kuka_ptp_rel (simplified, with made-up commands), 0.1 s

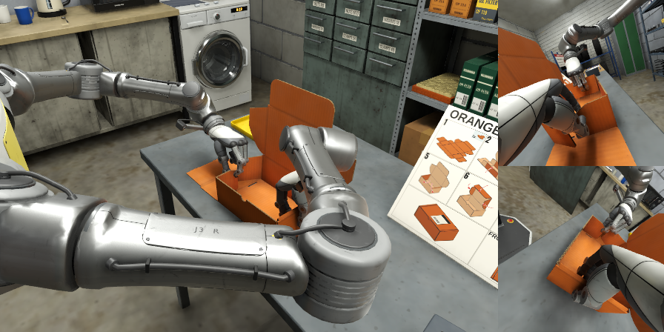R joints 68 51 -69 101 99 -62 -39, 615 -126 49, 2 -14 -99, -12 98 -14, 18, tips 16 33 134, 26 68 135, 7 68 135, -11 45 66. L joints 49 57 -55 101 127 -41 -47, 587 104 51, -14 -50 -86, -30 85 -44, 0, tips 19 -45 122, 19 -62 125, 7 -48 68, -11 -47 60. Torso joints 671. Base. Camera 155 -675 667, 44 71 -55, 84 -54 -3

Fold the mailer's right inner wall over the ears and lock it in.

R: GRIP(0.8)
R: SET_thumb({thumb_x 1.0, thumb_y 6.3, thumb_z -2.3})
R: SET_index({index_x -0.9, index_y -3.4, index_z -0.9})
R: SET_middle({middle_x -0.2, middle_y -3.3, middle_z -1.1})
R: SET_ring({ring_x 0.0, ring_y 0.9, ring_z -2.3})
